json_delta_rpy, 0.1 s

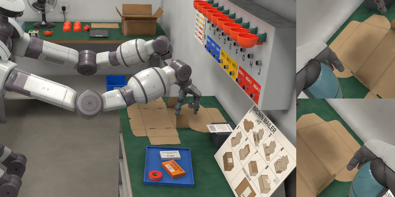R 1005 -135 106, -15 -6 -99, 91 38 -16, 61, tips 22 2 153, 21 113 155, 9 55 93. L 979 145 114, -16 5 -99, -91 37 17, 61, tips 22 -3 153, 21 -113 155, 9 -54 93. Base. Camera 543 -1820 952, 14 90 -41, 99 -14 4

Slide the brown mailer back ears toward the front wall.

{"right": {"grip": 0.52}, "left": {"position": {"x": 7.8, "y": -0.6, "z": -3.9}}}
